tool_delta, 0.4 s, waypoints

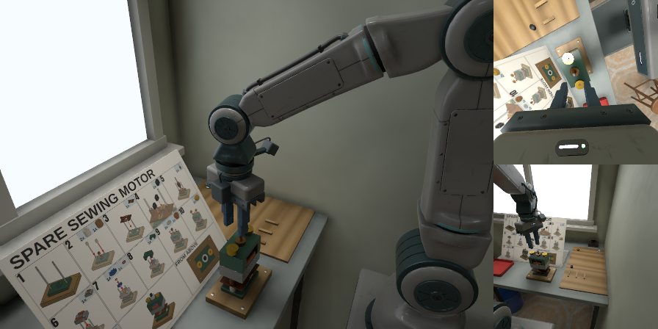R -17 428 527, 1 100 1, 70 0 -71, 31. Base. Camera 626, 1 48 87, 100 -1 0

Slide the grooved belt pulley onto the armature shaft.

R569442517502509476507
